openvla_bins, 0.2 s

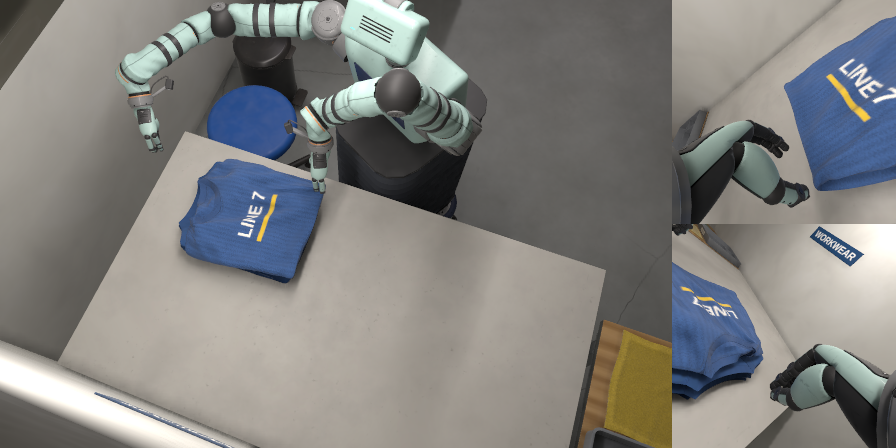R -477 -206 1565, 6 61 79, 15 78 -61, 0, tips 12 35 104, 18 42 105, 3 41 105. L -47 -124 1544, 0 20 98, -7 -98 20, 48, tips 12 -9 105, 17 -70 106, 3 -70 106. Base. Camera 1546, -2 -39 -92

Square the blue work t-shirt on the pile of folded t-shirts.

128 128 128 128 128 128 0 128 128 128 128 128 128 128 128 128 128 126 115 125 133 141 170 129 130 128 128 126 128 128 126 128 128 128 128
